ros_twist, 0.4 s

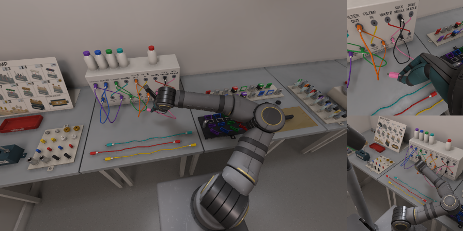R 474 160 161, 19 63 -75, 62 -67 -41, 0, tips 13 30 104, 14 45 105, 6 37 55. Base. Head -10 51. Camera 15 145 675, 62 -11 -78, -17 -98 0

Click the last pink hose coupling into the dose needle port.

twist: {linear: {x: 0.152, y: -0.155, z: 0.045}, angular: {x: -0.05, y: -0.20, z: -0.88}}
gripper: {position: 0.000}
thumb: {thumb_x: 0.000, thumb_y: 0.003, thumb_z: 0.000}
index: {index_x: 0.000, index_y: 0.001, index_z: 0.002}
middle: {middle_x: 0.000, middle_y: 0.000, middle_z: 0.000}
cmd_vel: {linear: {x: 0.000, y: 0.000}, angular: {z: 0.000}}
head: {pan: 0.00, tilt: 0.00}
